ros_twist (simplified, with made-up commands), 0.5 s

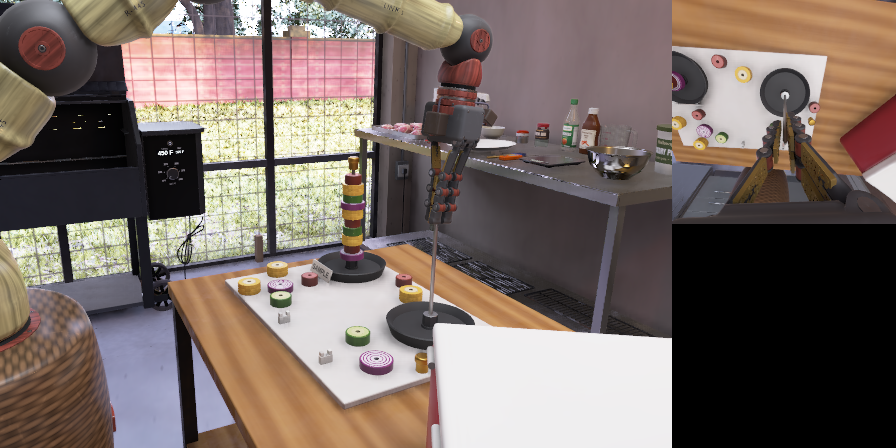R 733 -127 235, -14 0 -99, 8 -100 -1, 8. Camera 117 -834 487, 49 82 -29, 86 -51 1

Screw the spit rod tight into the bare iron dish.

twist: {linear: {x: 0.000, y: 0.003, z: 0.001}, angular: {x: 0.00, y: 0.01, z: -0.01}}
gripper: {position: 0.022}
